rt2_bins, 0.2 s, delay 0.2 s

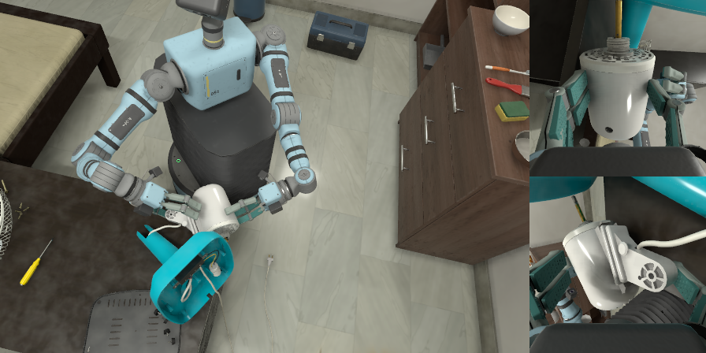R 433 -327 82, 50 53 -68, -49 -48 -73, 119. L 495 -206 64, -16 -95 -25, -2 -25 97, 75. Camera 805 -392 966, -36 32 -88, 54 83 9

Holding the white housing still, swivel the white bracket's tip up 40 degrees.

0 130 127 135 128 128 128 3 128 128 128 128 128 128 102
